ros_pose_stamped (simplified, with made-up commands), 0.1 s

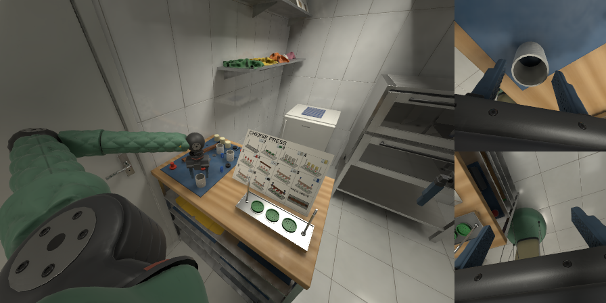R 670 -213 1200, 0 0 -100, 0 -100 0, 110. L 468 569 977, 0 0 -100, 72 -69 0, 66. Base. Head 42 34. Camera 126 62 1542, 61 55 -57, 67 -74 0
right_pose: {position: {x: 0.6700, y: -0.2133, z: 1.2002}, orientation: {x: 1.000, y: -0.001, z: -0.001, w: 0.000}}
right_gripper: {position: 0.1100}
left_pose: {position: {x: 0.4685, y: 0.5690, z: 0.9768}, orientation: {x: 0.919, y: 0.393, z: -0.002, w: 0.001}}
left_gripper: {position: 0.0660}
base: {forward: 0.0000, left: 0.0000, turn_left: 0.000}
head: {pan: 0.733, tilt: 0.597}

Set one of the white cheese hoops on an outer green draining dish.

right_pose: {position: {x: 0.6699, y: -0.2133, z: 1.2002}, orientation: {x: 1.000, y: -0.001, z: -0.001, w: 0.000}}
left_pose: {position: {x: 0.4690, y: 0.5695, z: 0.9628}, orientation: {x: 0.919, y: 0.393, z: 0.000, w: 0.001}}
